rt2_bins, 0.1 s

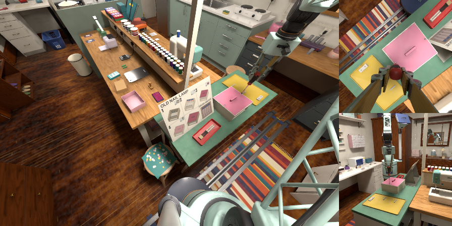R 863 59 1071, 0 0 -100, -30 95 0, 31. Base. Camera 41 245 1565, 48 27 -83, 50 -87 0

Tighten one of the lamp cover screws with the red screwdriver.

0 128 128 130 127 128 143 255 128 128 128
